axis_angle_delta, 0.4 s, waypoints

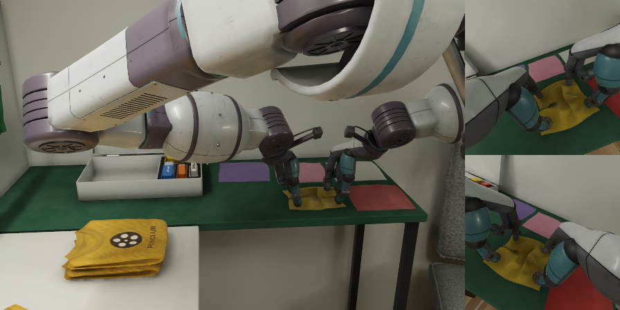R 510 -212 20, 7 26 -96, 96 -27 0, 35, tips 22 20 153, 21 96 155, 8 54 93. L 544 -109 21, -10 -26 -96, -93 37 0, 35, tips 21 -20 153, 22 -97 155, 9 -54 93. Base. Camera -345 500 519, 84 -41 -35, -44 -90 -1

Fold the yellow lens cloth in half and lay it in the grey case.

right position: 0.1 0.0 -0.2; rotation: 0.05 -0.46 -0.89 1.0; gripper: 1.4; thumb: 0.1 1.7 -0.2; index: 0.2 -1.7 -0.2; middle: 0.0 -0.1 -0.4
left position: 0.1 0.0 -0.1; rotation: -0.20 -0.94 0.28 0.1; gripper: 1.7; thumb: 0.1 -1.6 -0.2; index: 0.2 1.6 -0.2; middle: 0.0 0.0 -0.4
base: -0.1 0.0 0.0
